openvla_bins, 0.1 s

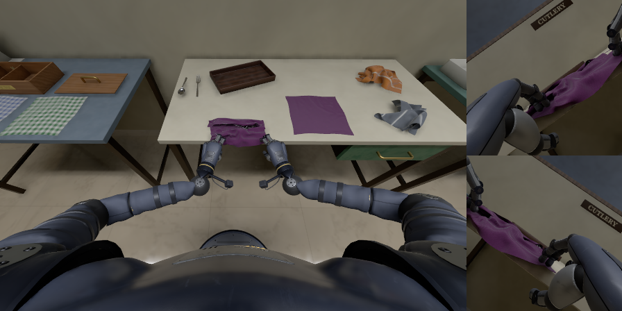R 141 -41 708, -21 -28 94, -18 -93 -31, 44, tips 15 17 124, 24 76 125, 7 77 125, -10 41 66, -22 39 59. L -54 -41 707, 18 -28 94, -16 94 31, 44, tips 15 -18 125, 24 -76 126, 6 -76 125, -10 -40 66, -22 -39 59. Base. Head 0 57. Camera 1402, 0 -54 -84

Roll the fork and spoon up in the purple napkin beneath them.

128 128 128 128 128 128 106 128 130 128 128 126 128 128 127 128 128 128 128 128 128 128 128 128 128 128 128 128 105 128 125 128 128 130 128 128 130 128 128 128 128 128 128 128 128 128 128 128 128
